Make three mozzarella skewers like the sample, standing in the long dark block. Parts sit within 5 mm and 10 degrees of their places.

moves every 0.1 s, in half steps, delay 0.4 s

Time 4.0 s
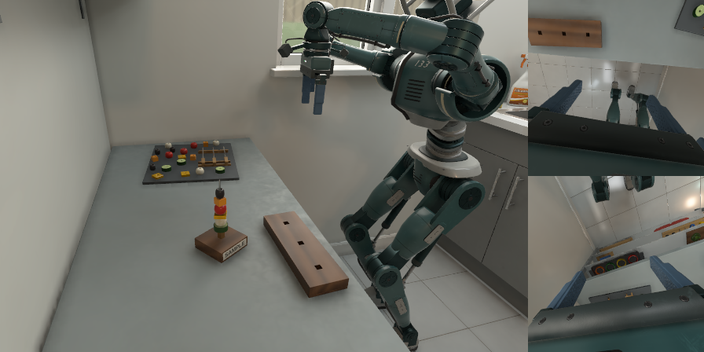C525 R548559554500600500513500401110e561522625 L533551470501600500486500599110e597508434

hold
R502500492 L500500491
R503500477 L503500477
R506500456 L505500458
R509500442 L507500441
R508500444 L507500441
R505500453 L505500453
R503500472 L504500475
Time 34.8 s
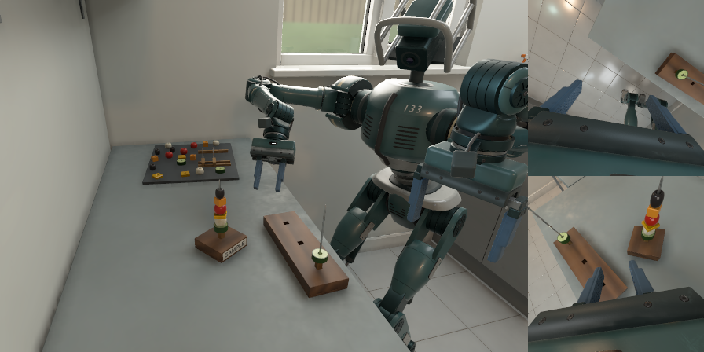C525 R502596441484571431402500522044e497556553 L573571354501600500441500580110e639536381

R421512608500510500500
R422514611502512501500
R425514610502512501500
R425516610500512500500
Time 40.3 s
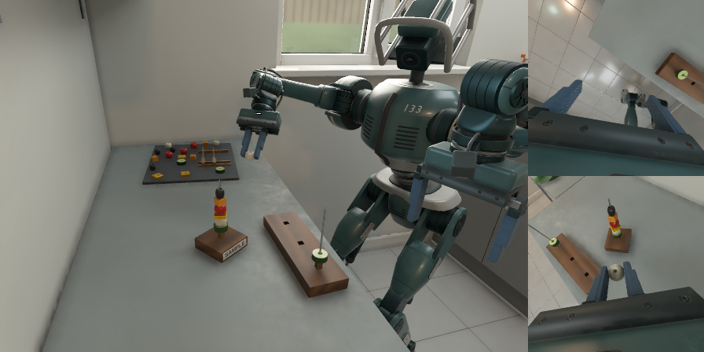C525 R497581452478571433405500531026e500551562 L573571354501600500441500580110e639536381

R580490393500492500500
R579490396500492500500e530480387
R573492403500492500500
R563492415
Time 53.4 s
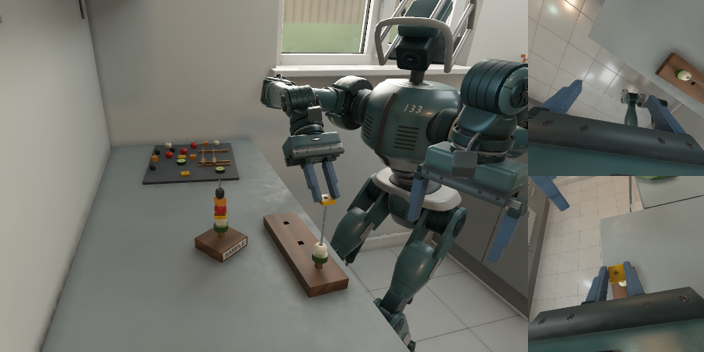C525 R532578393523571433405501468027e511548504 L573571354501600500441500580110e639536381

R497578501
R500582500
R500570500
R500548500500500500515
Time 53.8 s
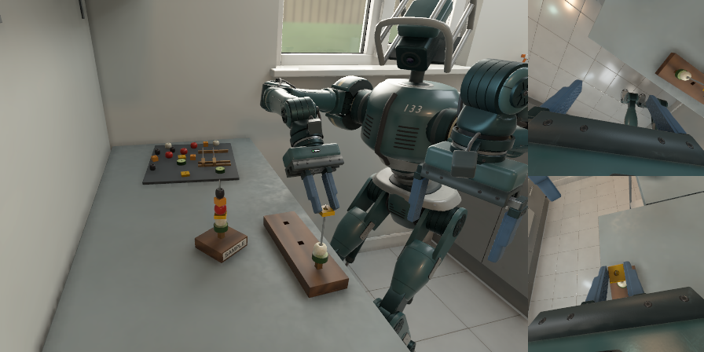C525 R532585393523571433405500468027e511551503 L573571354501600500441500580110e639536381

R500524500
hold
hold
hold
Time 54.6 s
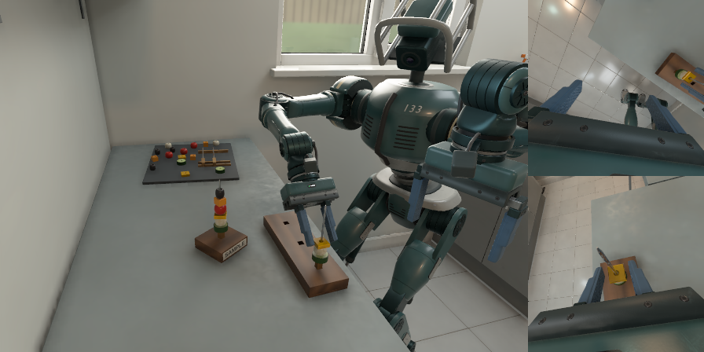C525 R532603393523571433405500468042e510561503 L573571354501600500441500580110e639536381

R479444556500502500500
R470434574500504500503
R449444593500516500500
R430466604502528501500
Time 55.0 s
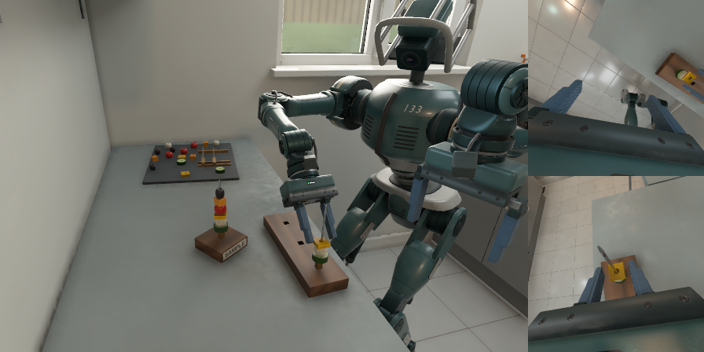C525 R531599396523571433405500468042e508558507 L573571354501600500441500580110e639536381

R418486606502536501500
R413498606500540500500
R412500608500542500500e496484612
R411500610500542500500e504488609
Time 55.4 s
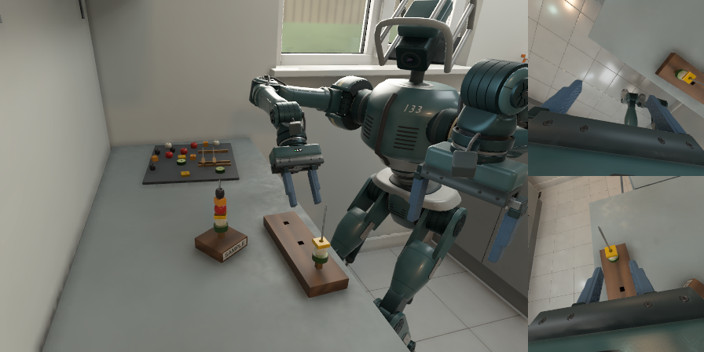C525 R523589412517571431403500476045e502552520 L573571354501600500441500580110e639536381

R410500609500542500500e510498606
R410502609502544501500e514508597
R410500609502544501500e520510590
R410500609500542500500e524514586
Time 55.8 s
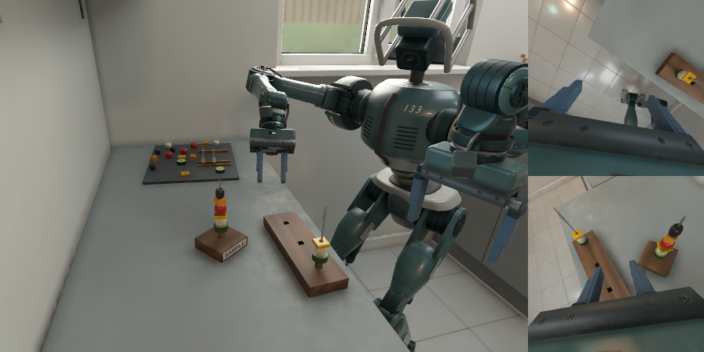C525 R504587435496570429400500506045e498547545 L573571354501600500441500580110e639536381

R411502607500540500500e527518580
R412506608502538501500e529520572
R412508608502532501500e531520567
R414510609500526500500e535520564
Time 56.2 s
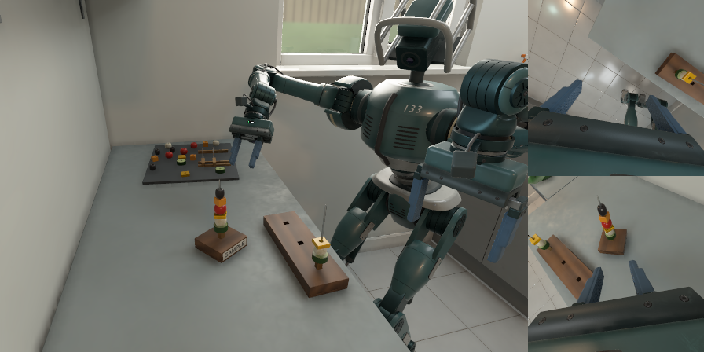C525 R482587462471570435409500541045e503549572 L573571354501600500441500580110e639536381

R417514608500522500500
R418516606500518500500
R418518606502512501500
R420522607502508501500
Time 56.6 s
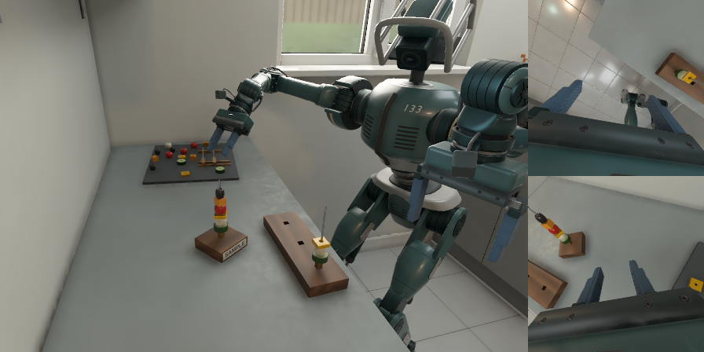C525 R466589482457570443420500560045e507552584 L573571354501600500441500580110e639536381

R421524608500508500500
R421524608500508500500
R420522606500508500500
R420520606500508500500
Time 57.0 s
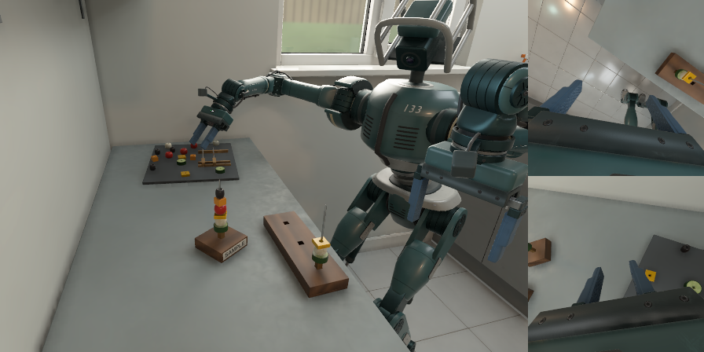C525 R448592506451570449427500569045e515558595 L573571354501600500441500580110e639536381

R420522607502508501500
R423526605502508501500
R431538593500508500500e484498479
R442550576500506500500e479498476
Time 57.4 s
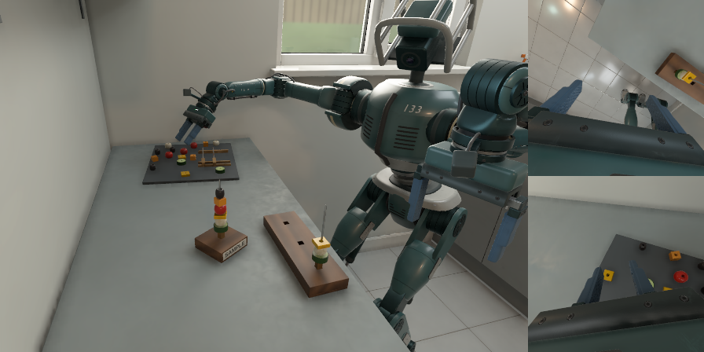C525 R431597529449571451431500573045e519561600 L573571354501600500441500580110e639536381

R462554548
R485552521502502501500
R496530504
R500510500
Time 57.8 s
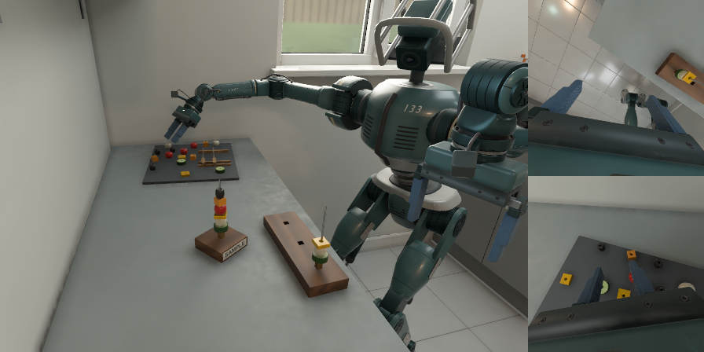C525 R415604550446571454435501576045e516561598 L573570354501600500441500580110e639536381

hold
hold
R499518497500500500497
R499534497
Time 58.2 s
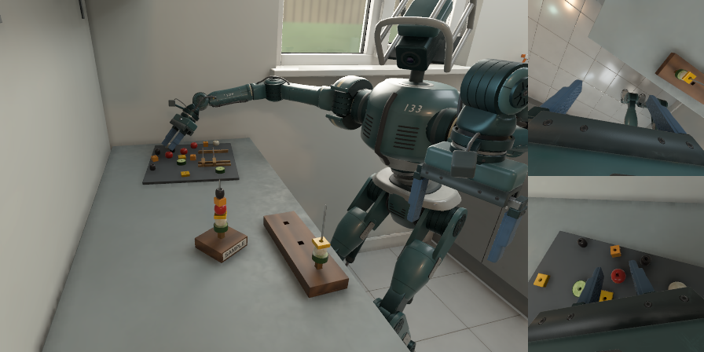C525 R411613554445571455436500577045e514563594 L573571354501600500441500580110e639536381

R499538497
R500532500500500500497
R500522500
R501512498500500500497
R499504497
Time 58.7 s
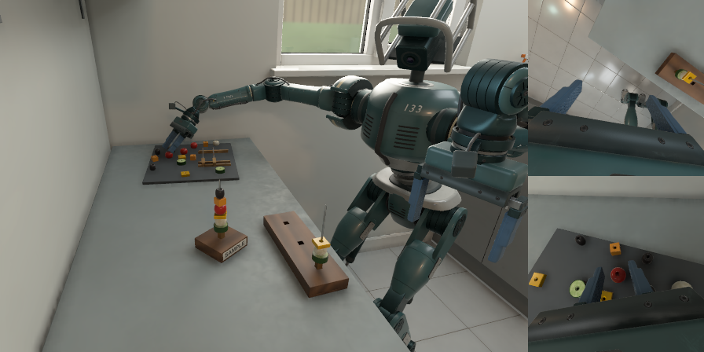C525 R411616554445571455436500577042e513563594 L573571354501600500441500580110e639536381

R500502500500500500497
hold
R500500500500500500497
hold
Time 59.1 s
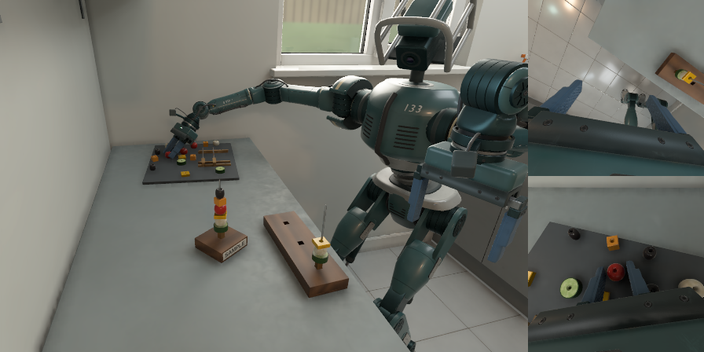C525 R411621554445571455436500577036e513565593 L573571354501600500441500580110e639536381

R500500500500500500497
R500500500
R500492500500500500497
R500472500
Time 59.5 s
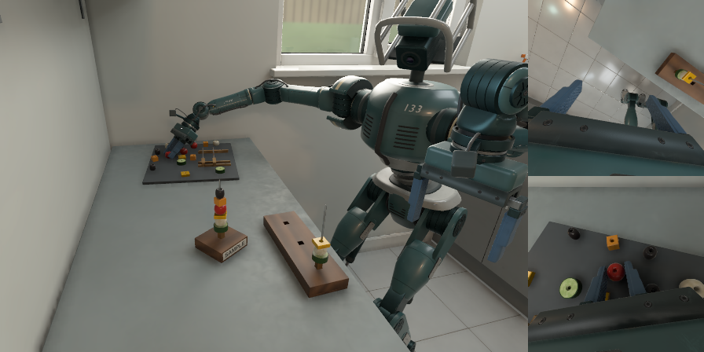C525 R411622554445571455436500577030e513565593 L573571354501600500441500580110e639536381

R504446497
R514416485500498500500
R528402467500494500500
R550412440500492500500
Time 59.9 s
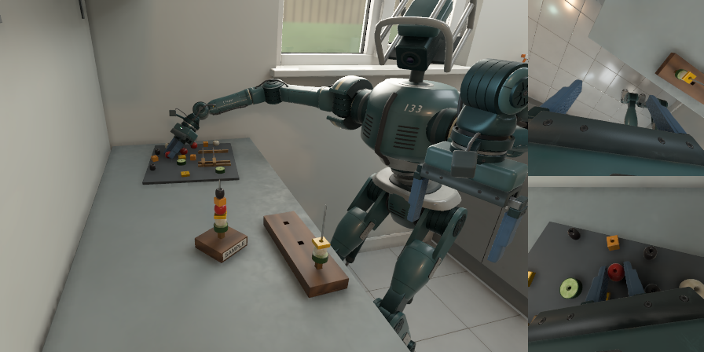C525 R411621554445571455436500577027e513564593 L573571354501600500441500580110e639536381

R569436420500488500500
R582460407500486500500
R589476399498486499500
R589484397499486497500
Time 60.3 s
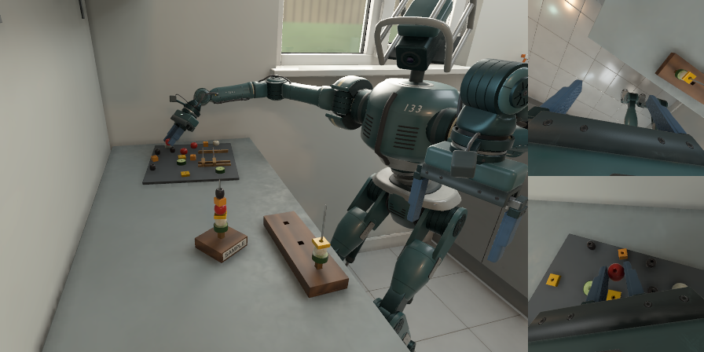C525 R415605550446571454435500576027e516561597 L573571354501600500441500580110e639536381

R589484397501486498500
R589486397500484500500
R589484397498484499500e486486484 Le500502500
R589484397498486499500e480478477
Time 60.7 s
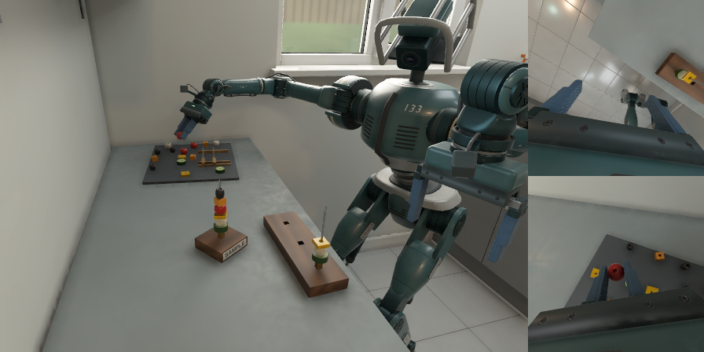C525 R431595531450571449428500570027e520561601 L573571354501600500441500580110e639536381

R588482396498486499500e473478469
R589486397501484498500
R589486397501484498500
R589482397498486499500
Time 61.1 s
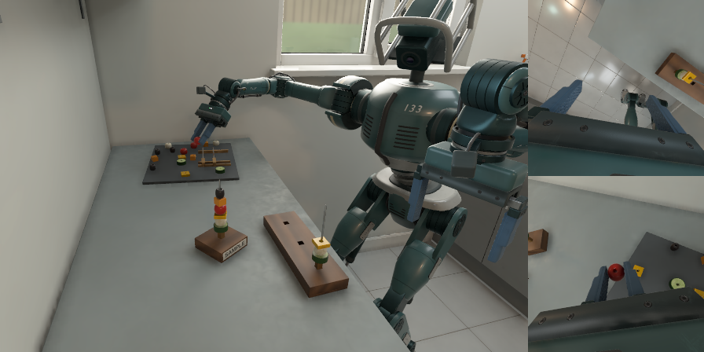C525 R451592509457571444421500562027e518560600 L573571354501600500441500580110e639536381

R589484397498486499500
R589484397500484500500e462462423
R589484399500484500500e467458414
R589482399498486499500e471460405
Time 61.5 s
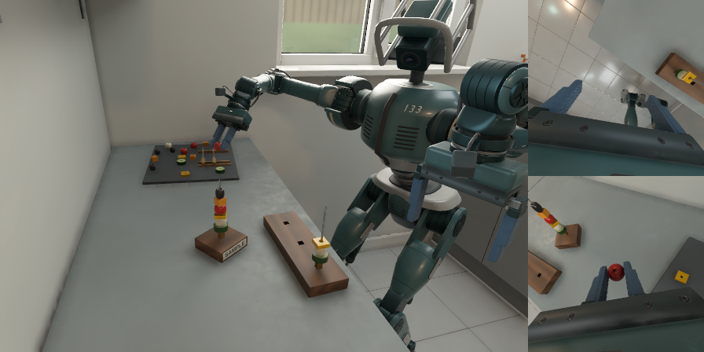C525 R470588487463571440415500553027e512555591 L573571354501600500441500580110e639537381

R589484399498486499500e477466399
R589484399500486500500e485464392
R589484399500486500500e493466389
R589482397500486500500e501470386
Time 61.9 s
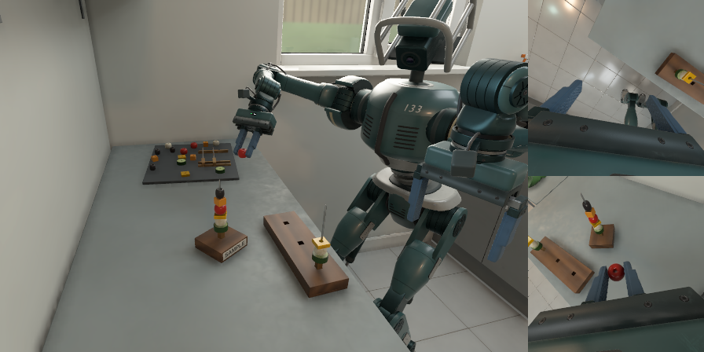C525 R489584465469571436410500543027e504547574 L573570354501600500441500580110e639536381

R589482397498486499500e511476385
R589484399498484499500e519482386
R584484399500486500500e526486390
R567486397500488500500e533490394
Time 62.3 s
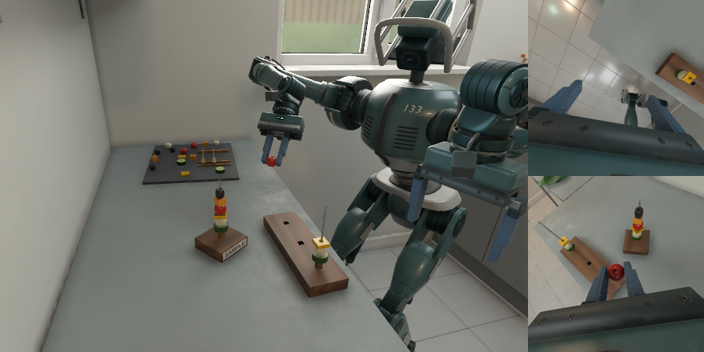C525 R509581443476571434406500534027e501539551 L573571354501600500441500580110e639537381

R547490403498490499500e535498408
R519494422
R502498447
R495498475
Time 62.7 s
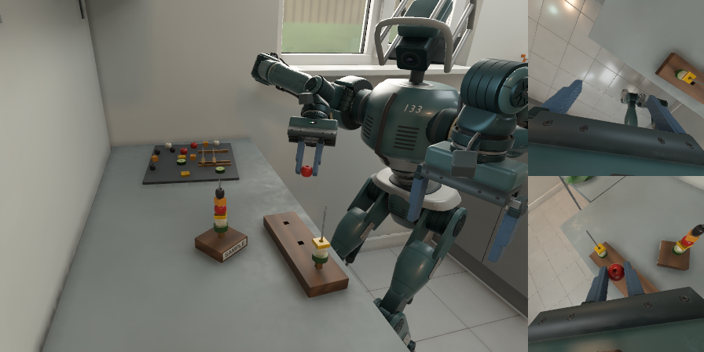C525 R527577421483571431403500524027e505535526 L573570354501600500441500580110e639536381

hold
hold
R497500501
R498502495
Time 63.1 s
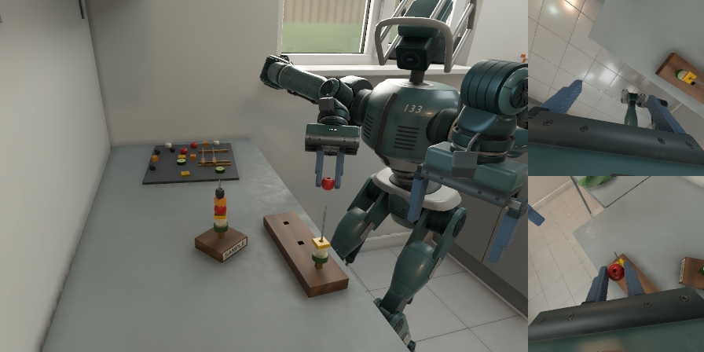C525 R534576404487571431402501520027e511535510 L573571354501600500441500580110e639536381

R494504481
R492506467
R492506458
R494504459
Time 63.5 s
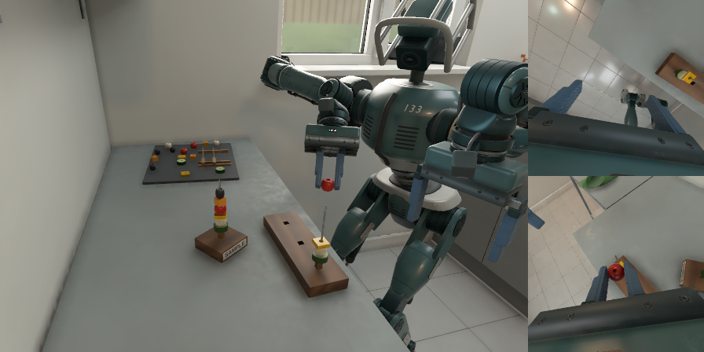C525 R533576403487570430402501520027e512536510 L573571354501600500441500580110e639536381

R496506473
R497508487
R497516496
R498528499
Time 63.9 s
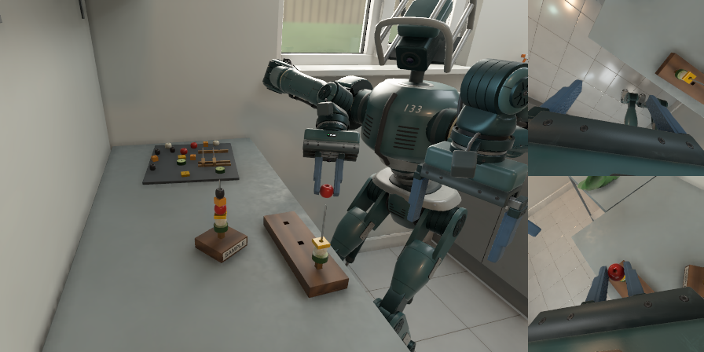C525 R532577397487571430402501520027e514537505 L573571354501600500441500580110e639536381

R500548500
R502564501
R502574501
R500570500
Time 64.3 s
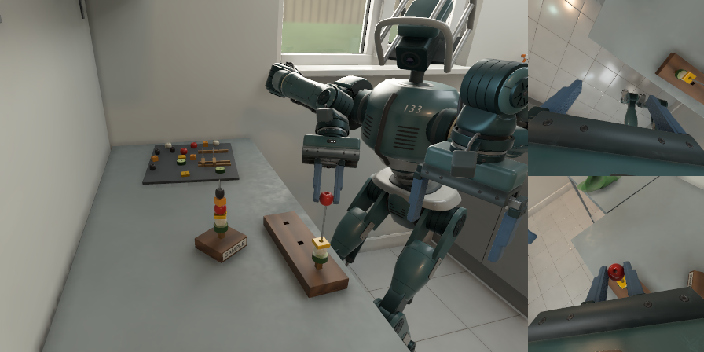C525 R531579393486570430402501520027e515539502 L573571354501600500441500580110e639536381

R500556500e498520495
R500534500500500500516
R500516500
hold
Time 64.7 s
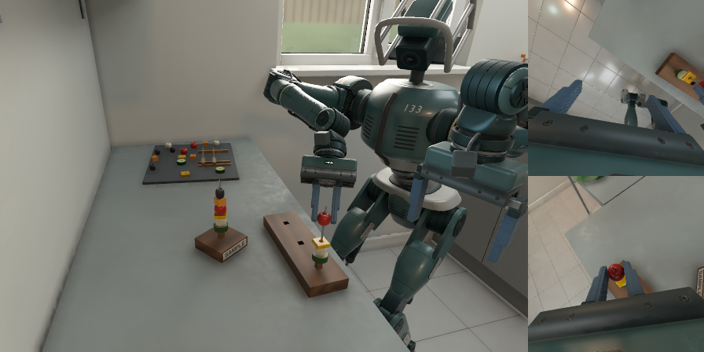C525 R531594393486570430402500520027e513547501 L573571354501600500441500580110e639536381

hold
hold
hold
R504488520
